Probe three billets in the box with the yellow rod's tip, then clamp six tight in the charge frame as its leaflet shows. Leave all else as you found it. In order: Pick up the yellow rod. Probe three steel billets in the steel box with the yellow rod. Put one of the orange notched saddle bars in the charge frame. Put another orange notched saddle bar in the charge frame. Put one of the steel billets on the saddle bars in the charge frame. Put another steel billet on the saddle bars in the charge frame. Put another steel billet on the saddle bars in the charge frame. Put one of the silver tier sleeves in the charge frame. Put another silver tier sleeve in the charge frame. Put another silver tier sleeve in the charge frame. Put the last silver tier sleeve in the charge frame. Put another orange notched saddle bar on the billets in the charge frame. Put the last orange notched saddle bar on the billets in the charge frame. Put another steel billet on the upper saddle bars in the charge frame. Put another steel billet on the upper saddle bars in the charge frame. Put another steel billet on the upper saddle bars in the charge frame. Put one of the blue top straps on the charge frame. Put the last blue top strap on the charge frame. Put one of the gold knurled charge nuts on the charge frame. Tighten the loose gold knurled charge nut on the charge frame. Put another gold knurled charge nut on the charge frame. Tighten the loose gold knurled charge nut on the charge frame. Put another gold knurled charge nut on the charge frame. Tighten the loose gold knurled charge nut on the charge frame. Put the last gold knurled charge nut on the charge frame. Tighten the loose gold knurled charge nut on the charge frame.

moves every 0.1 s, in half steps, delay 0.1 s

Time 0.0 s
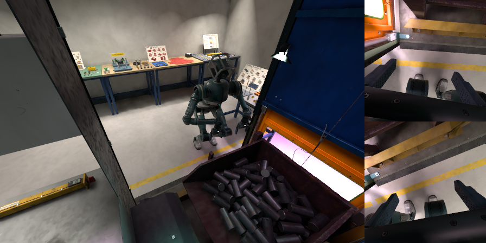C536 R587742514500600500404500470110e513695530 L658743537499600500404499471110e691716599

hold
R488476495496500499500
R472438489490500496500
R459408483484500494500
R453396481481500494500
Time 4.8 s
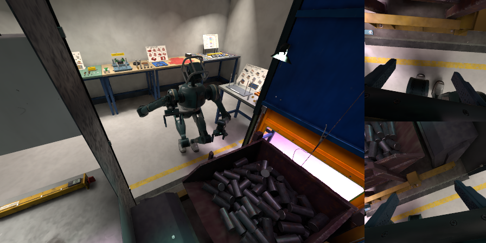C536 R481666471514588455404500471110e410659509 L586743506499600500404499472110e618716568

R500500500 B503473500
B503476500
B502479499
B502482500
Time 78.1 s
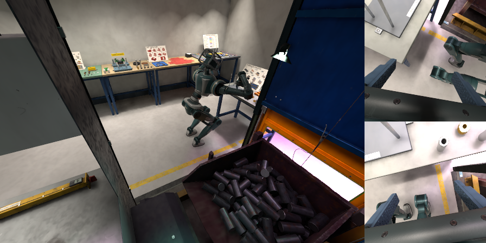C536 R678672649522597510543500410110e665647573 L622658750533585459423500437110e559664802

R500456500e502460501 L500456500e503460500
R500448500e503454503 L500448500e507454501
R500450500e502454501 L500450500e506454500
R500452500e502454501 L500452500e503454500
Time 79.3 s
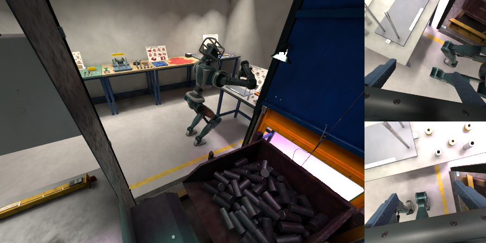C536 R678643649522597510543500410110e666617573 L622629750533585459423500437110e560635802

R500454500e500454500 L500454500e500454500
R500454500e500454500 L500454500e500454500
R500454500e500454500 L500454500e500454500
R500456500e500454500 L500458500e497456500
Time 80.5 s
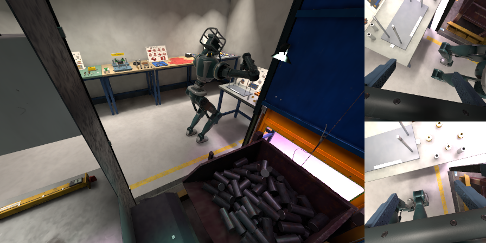C536 R678627649522597510543500410110e665600573 L622612750533585459423500437110e559618802

B503502505
B511506518
B521512535
B531518551
B538523561
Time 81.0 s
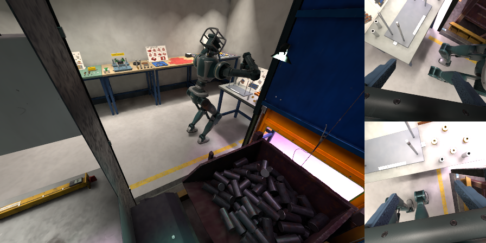C536 R683626662521597512549500413110e679600589 L620612759536585462427500431110e552618808

B541526567
B540525567
B537523561
B531519552
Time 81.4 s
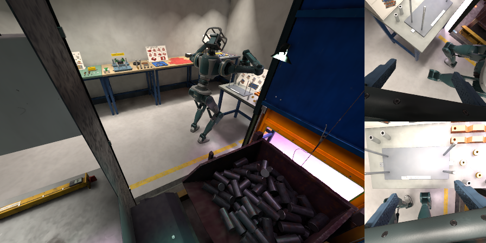C536 R692627702518597515565500424110e702600630 L612612785543585469442500419110e535618819

B522513536
B511506519
hold
hold
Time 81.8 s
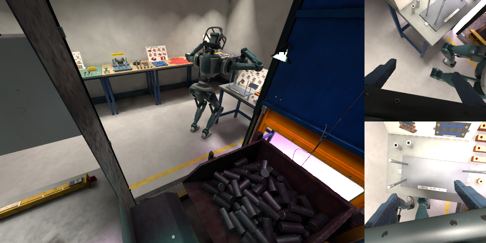C536 R693627721517597517572500430110e708600645 L606612797546585473450500414110e528618822

hold
hold
R504500495500504500460
R528498471500522503460
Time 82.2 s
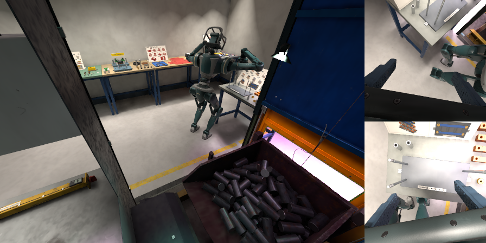C536 R693626720517597517572500430110e708600644 L606612796546585473450500414110e528618822

R554496444500542506460
R574494424501556508460
R581494416501562508460
R582496412501564508460
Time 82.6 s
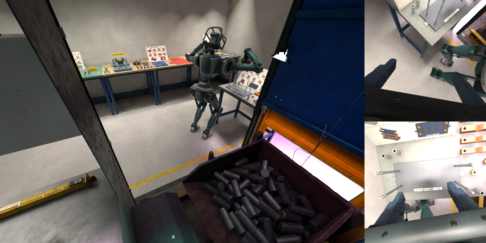C536 R706625708517598512546503411075e702602631 L606612796546585473450500414110e528618822

R582500412501566508464
R582510412501566508500
R582526415501566508500
R578548417501564508500
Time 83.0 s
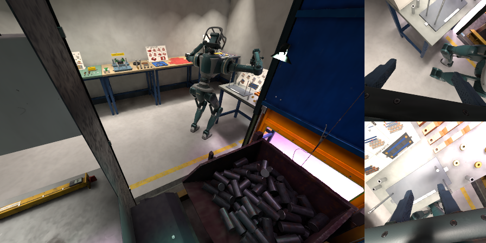C536 R721626692514599507505506400044e696604622 L606612796546585473450500414110e528618822

R572566423502558507500
R567582429500554506500
R559590435500548506500
R557596438500546506500
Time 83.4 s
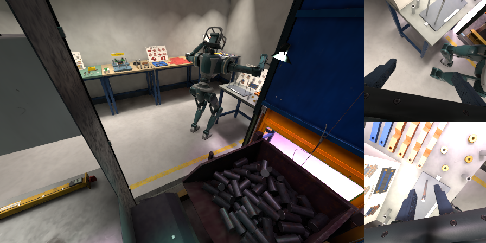C536 R738642674509600502457506410035e689605614 L606612796546585473450500414110e528618822

R557598441500546506500
R557600441499544504500
R555600442499544504500
R554600444502544504500
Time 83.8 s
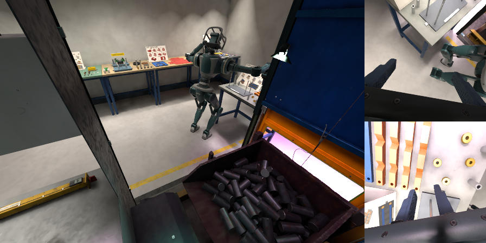C536 R750662661504600500429503430035e690605614 L606612796546585474450500414110e528618822

R552596447502542504500
R545582454502536504500
R534562466500528503500
R519534484
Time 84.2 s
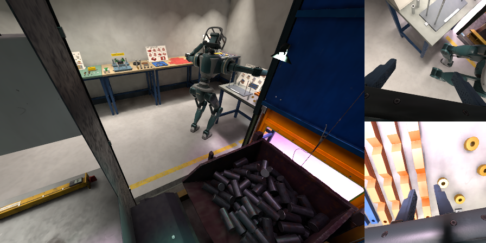C536 R761681650500600500412500453035e695608620 L606612796546585474450500414110e528618822

hold
R502500501
R502500501500500500500
hold
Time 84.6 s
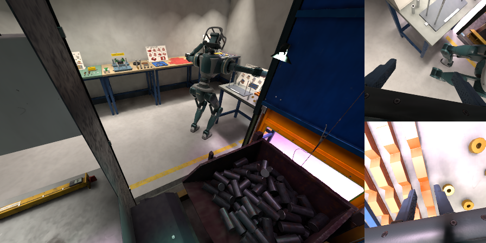C536 R762683649500600500410500456035e695609621 L606612796546585474450500414110e528618822

hold
R500530506
R501558508
R500570506
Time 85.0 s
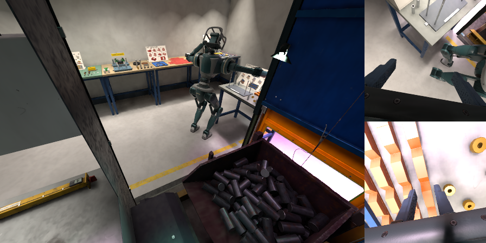C536 R762688650499600500410499456035e697610623 L606612796546585474450500414110e528618822

R500562500
R500548500
R500532500501500498465
R500516500
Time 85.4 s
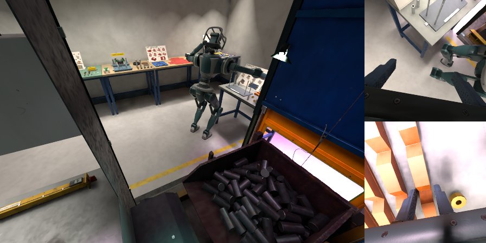C536 R763699650499600500410499457035e699613626 L606612796546585474450500414110e528618822

R500506500500500500500
hold
hold
hold
R500480500 L521504476500502500500
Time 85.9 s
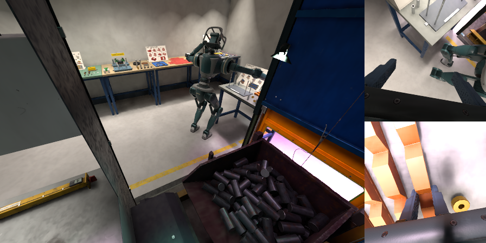C536 R763700650500600500410500457025e699614626 L606612796546585473450500414110e528618822

R499454502 L545508451500506500500
R495414512 L554510438502508501500
R485376524 L551510438500508500500
R477364538 L552510437500508500500
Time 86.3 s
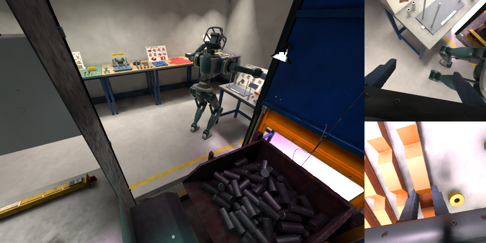C536 R761690651499600499410499456025e696609621 L615614786544586472446500416110e544619825

R472368545 L555510437500508500500
R468372549 L556510435500508500500
R463372552 L555510437500508500500
R456382563 L554510438500506500500
